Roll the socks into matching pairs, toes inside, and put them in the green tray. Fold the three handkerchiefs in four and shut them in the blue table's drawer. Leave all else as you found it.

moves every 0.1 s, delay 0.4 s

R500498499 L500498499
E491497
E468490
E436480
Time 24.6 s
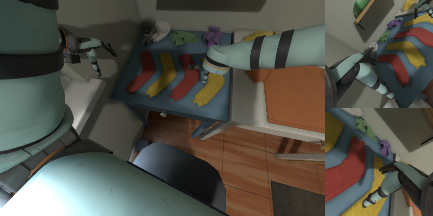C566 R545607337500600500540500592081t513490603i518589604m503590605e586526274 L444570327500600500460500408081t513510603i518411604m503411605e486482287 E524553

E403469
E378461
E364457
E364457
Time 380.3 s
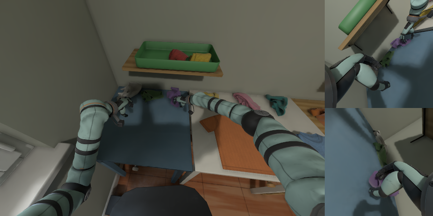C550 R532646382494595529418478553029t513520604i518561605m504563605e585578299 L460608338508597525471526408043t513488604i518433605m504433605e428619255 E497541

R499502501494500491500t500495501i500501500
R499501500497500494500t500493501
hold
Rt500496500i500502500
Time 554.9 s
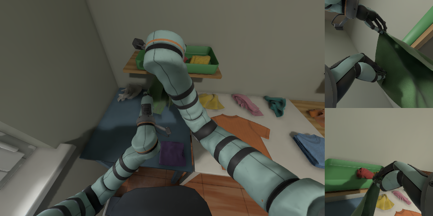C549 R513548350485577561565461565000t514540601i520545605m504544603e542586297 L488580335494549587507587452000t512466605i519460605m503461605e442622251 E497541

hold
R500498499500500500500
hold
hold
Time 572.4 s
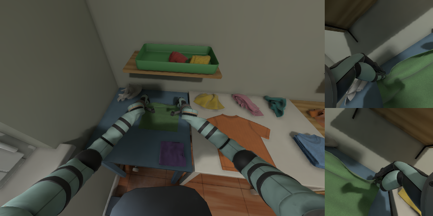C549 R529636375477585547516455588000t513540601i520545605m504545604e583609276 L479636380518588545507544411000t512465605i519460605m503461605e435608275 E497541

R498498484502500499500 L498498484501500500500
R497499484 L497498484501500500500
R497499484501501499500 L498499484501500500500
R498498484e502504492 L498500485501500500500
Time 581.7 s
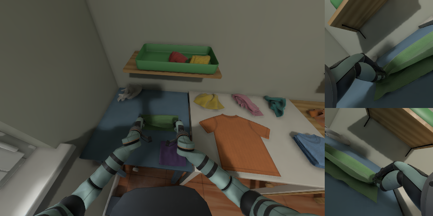C549 R523647340483583554515448584000t513540601i520545605m504545604e582623245 L474647345513585552510551415000t512465605i519460605m503461605e427623242 E497541

hold
hold
hold
R500498499
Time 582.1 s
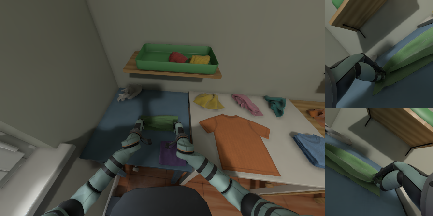C549 R523648339483583554515448584000t513540601i520545605m504545604e582623245 L474648344513585552510551415000t512465605i519460605m503461605e427624241 E497541

R500498499499500500500 L500498499
R500498498t501507497i497492496m500497499e503498504 L500498498499500501500t502484494i498509496m501503498
R500498498499500499500t500497501i498499499m500501500e502498503 L500498498t501492497i498503498m501500499
R500497498498500499500t499489503i499505500m500505501 L500497498498500500500t500504499i499493500m501491500
R500497497497500500500t500488503i498505500 L501497497497500500500t500499500i499497501m500497500
R500497496497501500500t500485503i498507501m500507501 L501497496498499501500t500506500i498493500m500492500
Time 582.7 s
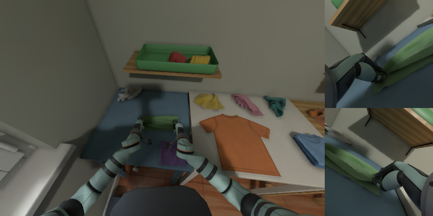C549 R523648339483583553515449585000t513540601i520545605m504545604e582623245 L474648344512585551509550414000t512465605i519460605m503461605e427624241 E497541

R500497496497501499500t500493501i499504500m500503500 L501497496498499500500t501504500i499496499m500496500
R500497496497500499500t500494500i500505500m500505500 L500497496497500500500t500509500i499490500m500491500e497499503
R499497496497500500500t500499500i500501500m500502500 L501497496496500501500t500502500i500498500m500499500e497499504
R499498496496501499500t500497500i500504500m500504500 L501497496496499501500t500505500i500495500m500495500
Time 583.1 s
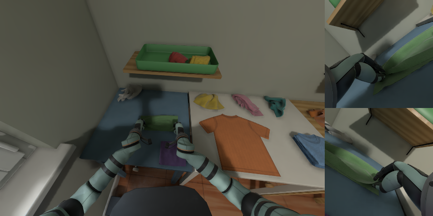C549 R523648338484585550516452587009t513529604i518550605m504550605e582623245 L474648343512587549509548413000t512466605i519454606m503455605e427624241 E497541

R500497496496501499500t500498500 L501497495496499500500t500502500i500499500m500498500
R499497495496501499500t500498500i500503500m500503500 L500497494496500501500t500506500i500495500m500494500
R499498493496501499500t500498500 L500497494496500501500t500502500i500498500m500498500
R499498492495501498500 L500498493495499501500t500504500i500497500m500496500
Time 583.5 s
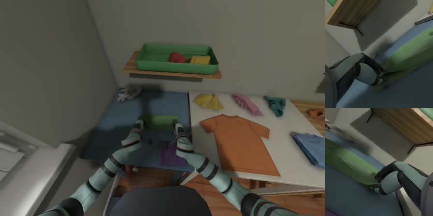C549 R523648336485588545516457589018t512524605i517554605m504554605e581623245 L475647341511589544510543410011t512472605i518448606m503449605e427623241 E497541

R498497492493500498500i500501500 L500498491494498502500m500498500
R498497492494500498500 L500497491494498502500i500498500m500498500
R498496491496500497500t500499500i500501500m500501500 L500496491495498502500t500502500i500498500m500499500
R498492492497499496500 L499493492497497503500m500499500e504501500
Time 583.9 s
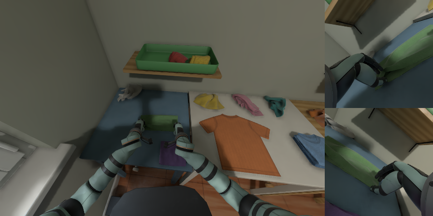C549 R523647334487591540516462591022t512522605i517557605m504557605e580624244 L474647339510592539510538408019t512476604i518445605m503445605e428624241 E497541

R497488494498498496500i500501500 L499487493499497504500m500499500e502500502
R496482495499497496500e499499506 L498482494500497505500e505500503
R497478495500496495500 L498479494500497504500e505499505
R498480496500496496500 L499480495499497503500e502499507
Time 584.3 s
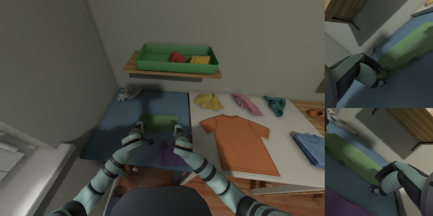C549 R522646330491594533514469594024t512521605i517558605m504558605e577625243 L474646335506595532512531406024t512479604i518443606m503443605e430624240 E497541

R498485498500497498500 L499485497499498503500e501499508
R499492499500498499500 L499492498e501499505
L500496499e500499502
R500498499
